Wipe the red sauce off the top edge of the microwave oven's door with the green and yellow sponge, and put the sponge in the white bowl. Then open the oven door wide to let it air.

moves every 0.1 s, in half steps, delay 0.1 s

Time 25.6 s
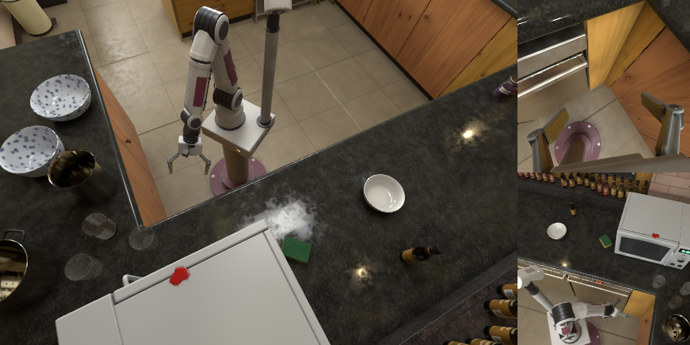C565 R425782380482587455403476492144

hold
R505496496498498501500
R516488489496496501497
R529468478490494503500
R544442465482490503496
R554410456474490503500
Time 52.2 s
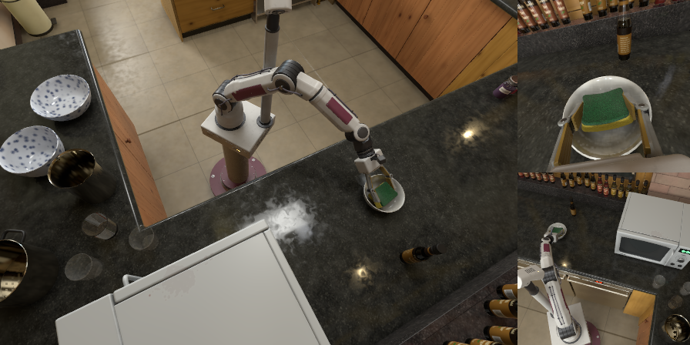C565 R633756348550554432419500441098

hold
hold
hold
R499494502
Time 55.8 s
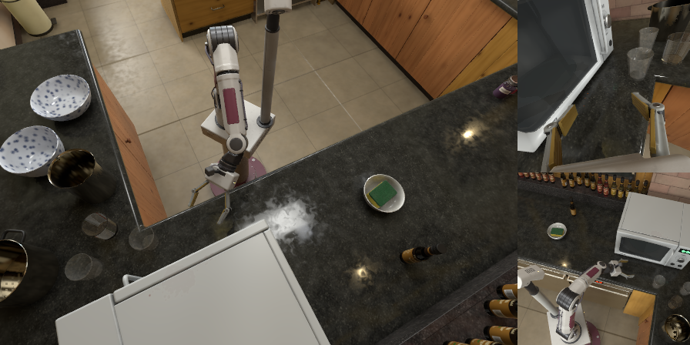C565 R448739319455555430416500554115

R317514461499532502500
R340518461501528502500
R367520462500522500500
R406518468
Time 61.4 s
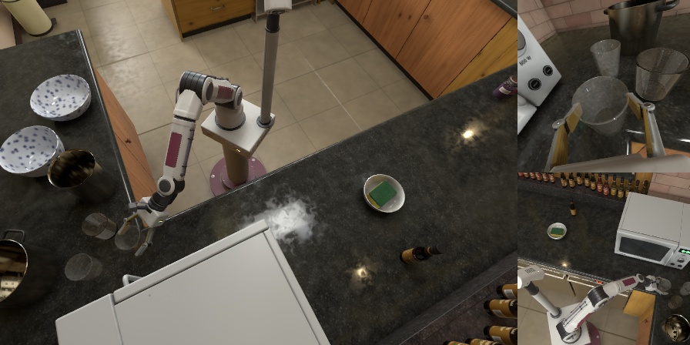C565 R387755297441554441429499571108

hold
hold
R505496503
R511488509
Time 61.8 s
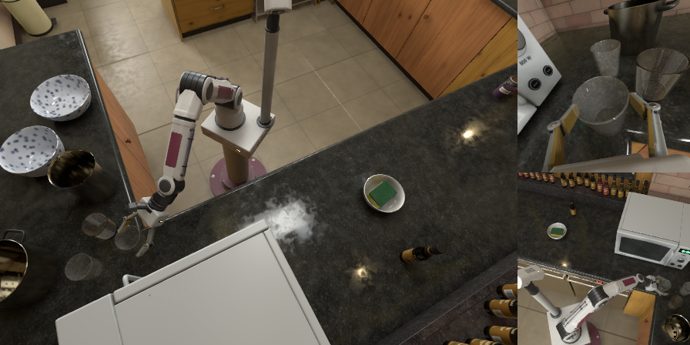C565 R387755297441554441429499571108

R523472523
R534456534
R549436543498498501500
R561418541498496501500
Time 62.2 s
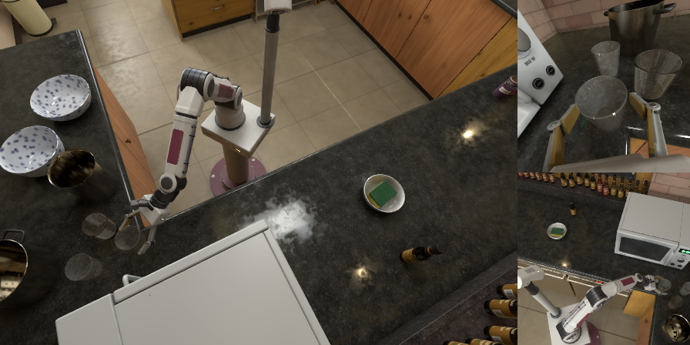C565 R391751300441554441429499571108

R573410524496488501500
R576412498497482503473
R579424462497472503500
R580440428495464504460
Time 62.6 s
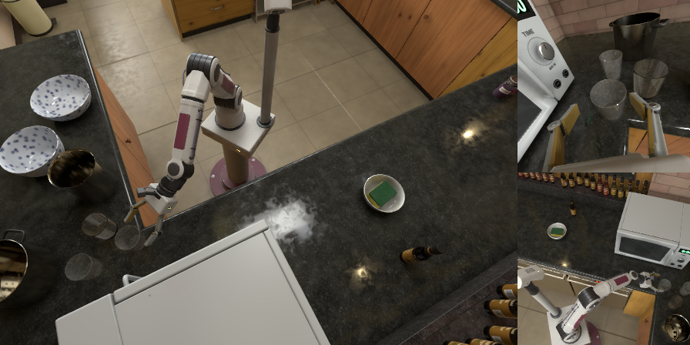C565 R401738303444553436425500566108

R577458404495458504460
R576472392493456504460
R563482396493460504460
R547488406493468504462
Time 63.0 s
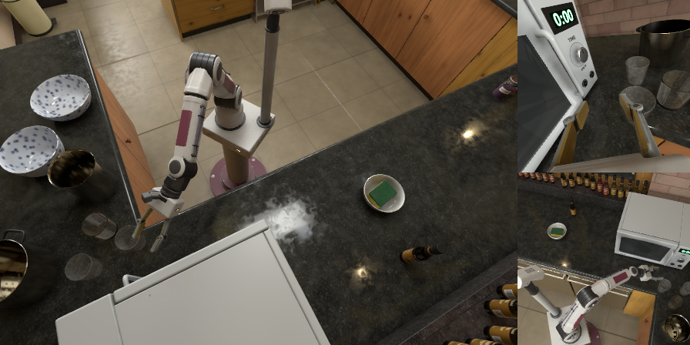C565 R412732290456550425414500550068

R528490428494478502500
R513494449
R504496470
hold
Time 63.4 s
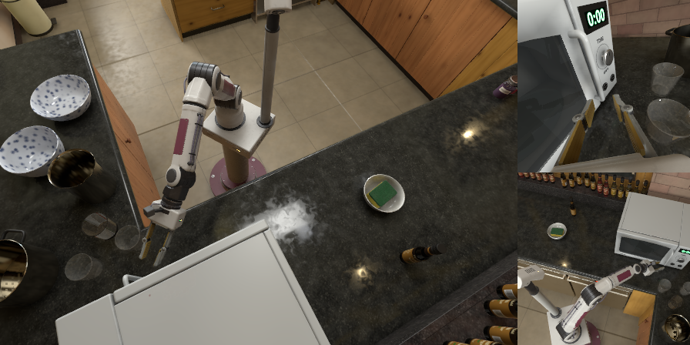C565 R417730279465548420408500540030

hold
hold
hold
hold
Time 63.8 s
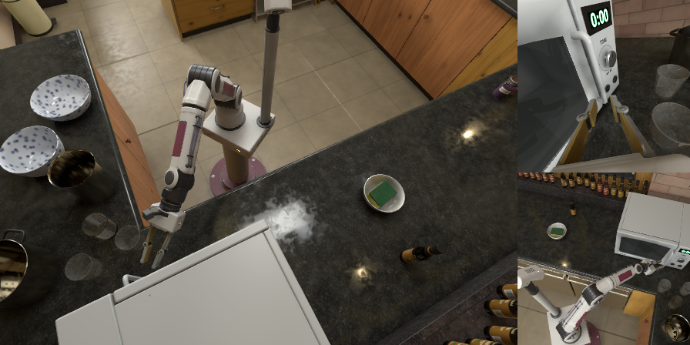C565 R417730278465548419408500539030

hold
R495500491
R490500480
R483500461
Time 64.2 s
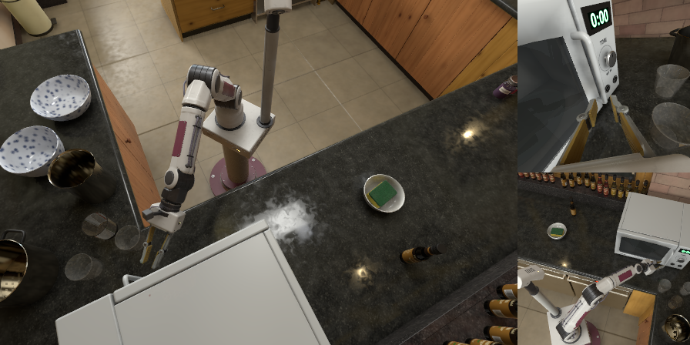C565 R417730277466548419408500539030

R478500448
R477500440
R478500444
R483500455
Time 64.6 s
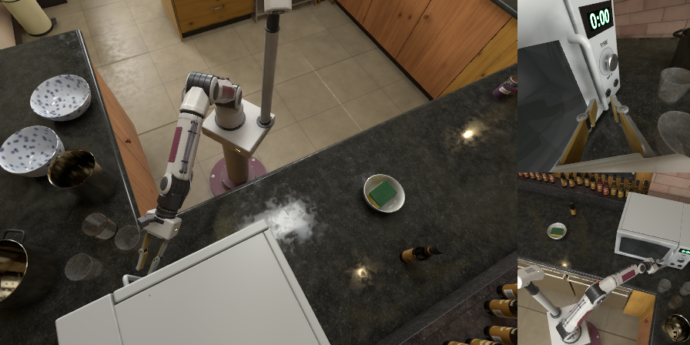C565 R414730270465548419408500539030

R487500468
hold
hold
hold
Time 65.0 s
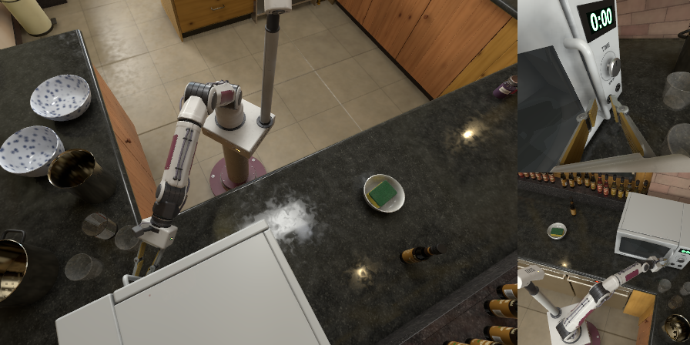C565 R412730265466548419408500539030

R499500498498500501470
hold
hold
hold
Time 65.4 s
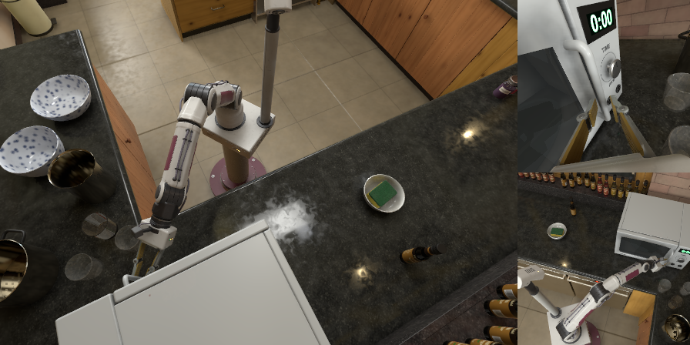C565 R412730265465547419408500539030

hold
hold
hold
hold
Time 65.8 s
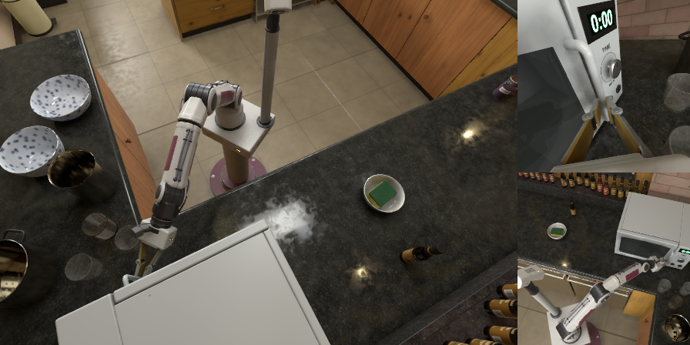C565 R412730265465547419408500539013

R499500502
R498500507500502500500
R495500514500504500500
R494500522500506500500
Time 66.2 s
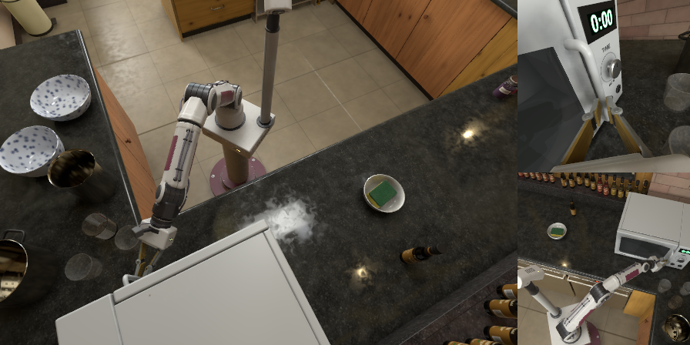C565 R412730265465547419408500539013

R489500536502510499500
R483500552502514499500
R480500572502518499500
R480500584502518499500
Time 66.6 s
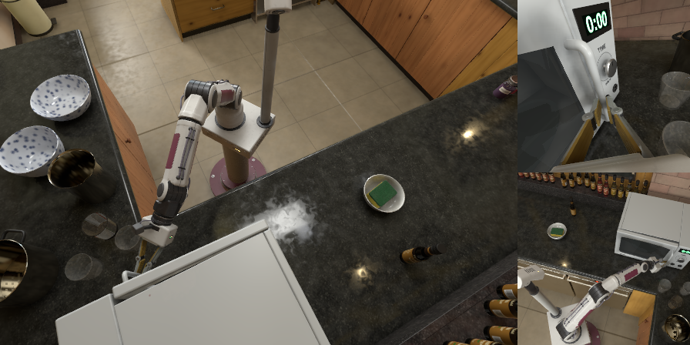C565 R410730270461547421410500544013

R479500599503520497500
R480500607503518497500
R484500610503518497500
R489500611501518498500
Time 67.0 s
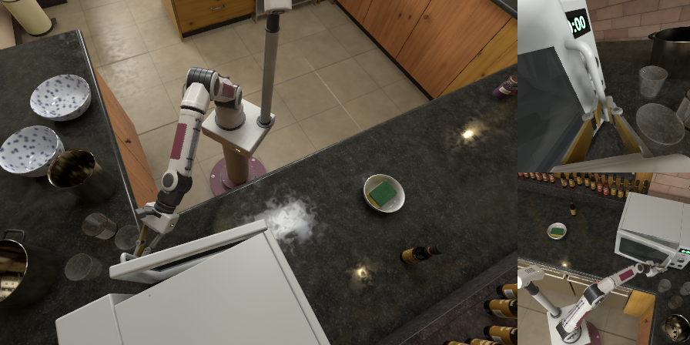C565 R407730284452547426416500554013

R492500608501518498500
R498500606501516498500
R501500603503516497500
R505500602503516497500
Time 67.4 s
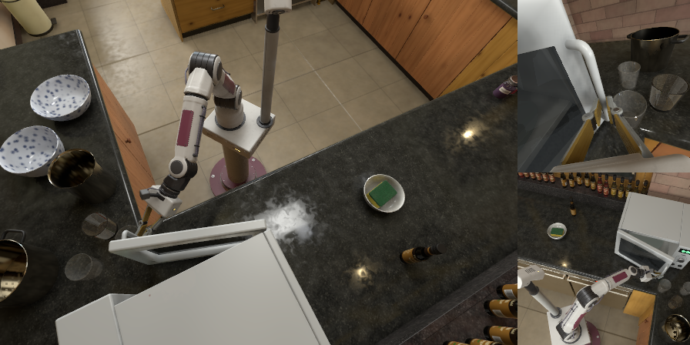C565 R405730300445548432422500562013

R509500601503516497500
R513500602501516498500
R518500605501516498500
R523500608501516496500
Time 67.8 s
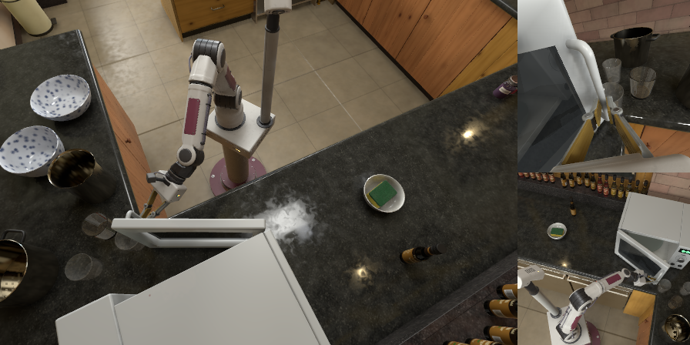C565 R406730315438549438429499570013

R530500616503518495500
R538500624503520495500
R548500630503522495500
R557500634501524496500
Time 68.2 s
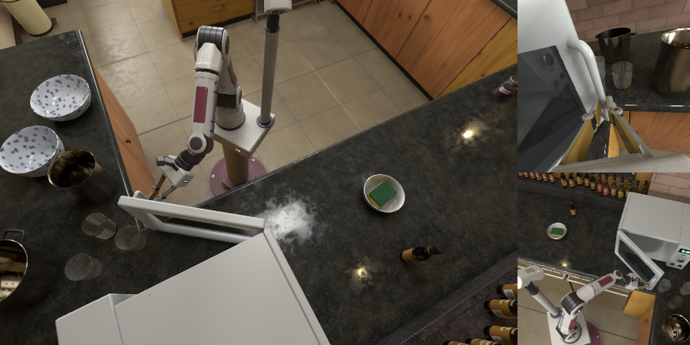C565 R410730332432550446437499578013

R566500635501524496500
R574500633501524496500
R581500629503524495500
R588500625503524495500
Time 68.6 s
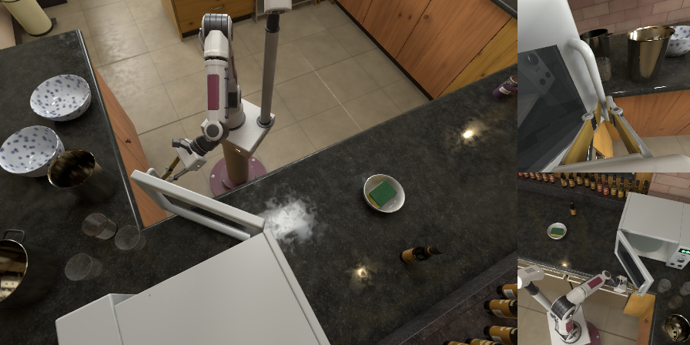C565 R419730352425550456449500586013

R597500621503524495500
R602502615503524495500
R609502609500524494500
R613502604500524494500
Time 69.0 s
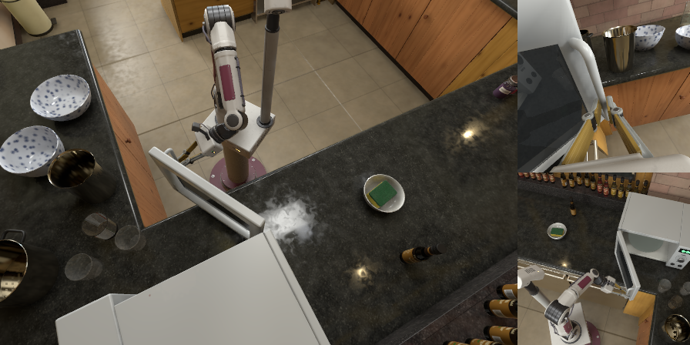C565 R432730370420551468463499593013

R620502596500524494500
R624502590500524494500
R628502581502524493500
R630502574502522493500
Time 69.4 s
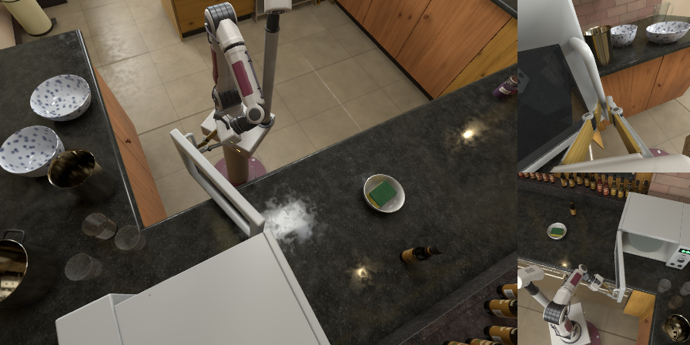C565 R449730384417552480477500597013

R626502565500522494500
R619502555501520496500
R603502544501516496500
R588502534501512496500
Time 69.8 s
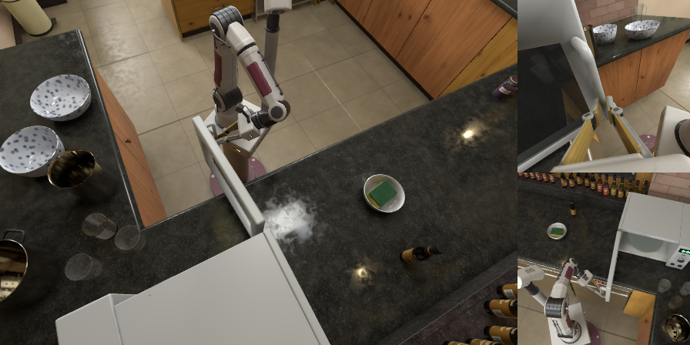C565 R467730394416553491490500599013

R565502524501508496500
R545502515
hold
hold
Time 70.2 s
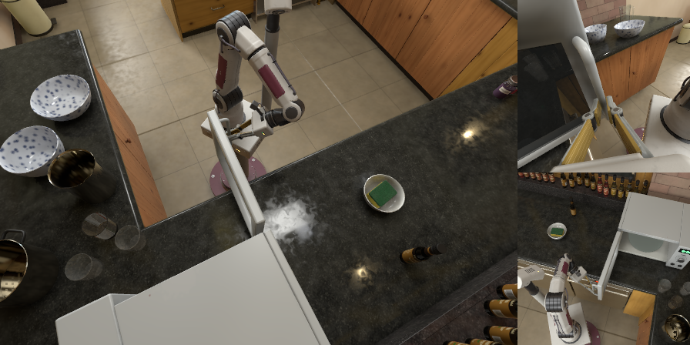C565 R477730397416554496495500600013

hold
R502502501499498498500
hold
hold
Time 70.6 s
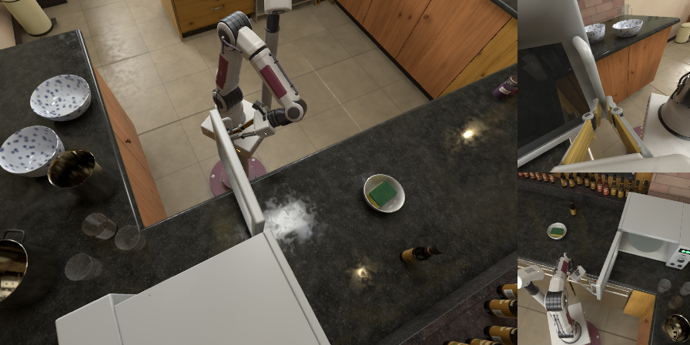C565 R477730398416554496496500600012

hold
R502502499499498498527
hold
hold
